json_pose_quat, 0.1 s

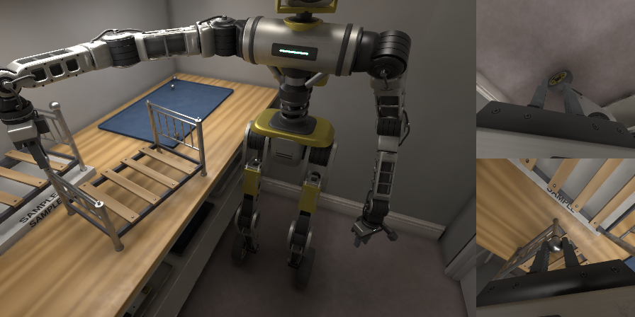R 520 -524 1003, 0 0 -100, -58 -81 0, 25. L 49 350 513, 0 0 -100, 71 -71 0, 30. Base. Camera 826 142 1430, -73 -30 -62, -39 92 0
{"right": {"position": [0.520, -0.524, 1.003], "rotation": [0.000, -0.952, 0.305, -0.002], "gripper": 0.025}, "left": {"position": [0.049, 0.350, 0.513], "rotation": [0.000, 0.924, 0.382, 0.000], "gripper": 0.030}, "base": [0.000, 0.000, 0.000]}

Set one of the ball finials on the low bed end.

{"right": {"position": [0.520, -0.524, 0.999], "gripper": 0.000}}
